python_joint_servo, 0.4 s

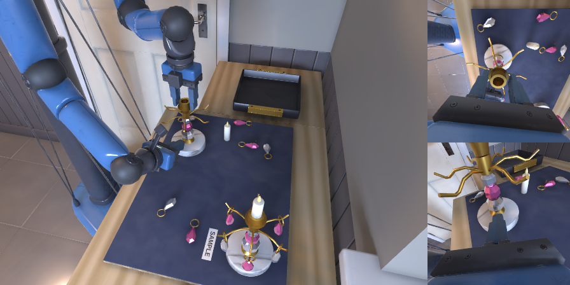R joints 29 -5 74 63 -90 67, 399 -163 52, 28 86 -43, 95 -31 1, 0. L joints -45 20 91 0 -110 -57, 412 -115 182, 1 0 -100, 98 -20 1, 44. Torso joints 833. Base. Camera 634 -731 668, -16 69 -71, 98 22 0
right.servo_j([0.498, -0.084, 1.298, 1.096, -1.573, 1.165])
right.gripper.move(0.000)
left.servo_j([-0.785, 0.346, 1.582, -0.005, -1.925, -0.987])
left.gripper.move(0.044)
torso.move(0.833)
base.move(0.000, 0.000, 0.000)

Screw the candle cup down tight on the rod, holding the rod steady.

right.servo_j([0.494, -0.083, 1.292, 1.087, -1.563, 1.166])
left.servo_j([-0.785, 0.346, 1.580, -0.007, -1.919, -0.116])
